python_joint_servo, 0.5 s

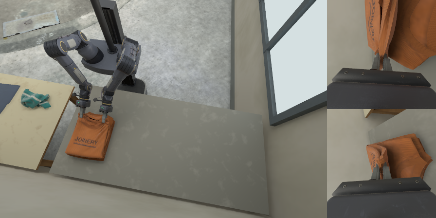R joints -25 60 -13 112 -147 49 73, 583 -93 931, 85 -8 -52, -51 7 -86, 8. L joints 0 59 13 110 -158 52 49, 599 82 933, 86 -8 -51, -51 7 -86, 8. Torso joints 593. Base. Camera 913 522 2069, -38 -1 -92, -12 99 4
right.servo_j([-0.440, 1.047, -0.219, 1.947, -2.558, 0.861, 1.281])
right.gripper.move(0.008)
left.servo_j([0.002, 1.027, 0.223, 1.920, -2.758, 0.901, 0.847])
left.gripper.move(0.008)
torso.move(0.593)
base.move(0.000, 0.000, 0.000)

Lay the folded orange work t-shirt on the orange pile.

right.servo_j([-0.430, 1.099, -0.205, 1.968, -2.567, 0.877, 1.319])
right.gripper.move(0.005)
left.servo_j([0.020, 1.069, 0.213, 1.947, -2.772, 0.916, 0.858])
left.gripper.move(0.005)
